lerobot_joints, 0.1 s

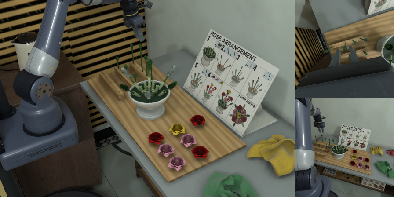R joints -23 41 64 -6 63 25, 599 209 1054, 21 -1 -98, 1 -100 1, 29. Torso joints 543. Base. Camera -77 -1223 1841, 35 73 -58, 88 -47 -6
{"j1.pos": -23.2, "j2.pos": 41.3, "j3.pos": 64.3, "j4.pos": -5.9, "j5.pos": 63.4, "j6.pos": 24.9, "grip.pos": 26, "t1.pos": 543.4, "forward.pos": 0.0, "left.pos": 0.0, "turn_left.pos": 0.0}

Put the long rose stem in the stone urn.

{"j1.pos": -23.1, "j2.pos": 41.7, "j3.pos": 64.9, "j4.pos": -5.5, "j5.pos": 62.0, "j6.pos": 25.0, "grip.pos": 26, "t1.pos": 543.4, "forward.pos": 0.1, "left.pos": 0.0, "turn_left.pos": 0.0}
